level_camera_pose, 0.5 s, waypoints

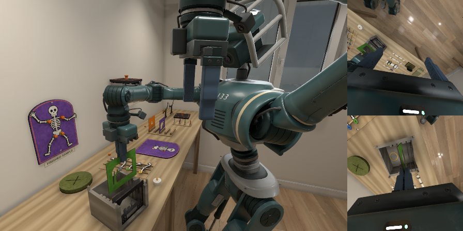R -165 303 505, 0 100 0, 85 0 -53, 1. L 40 63 292, 0 100 0, 13 0 -99, 110. Base. Camera 537, 1 29 96, 100 -3 0
R459576376500600500585500447001 L510516323500600500513500401110 B500500500

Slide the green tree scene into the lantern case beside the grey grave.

R458578376500600500585500447000
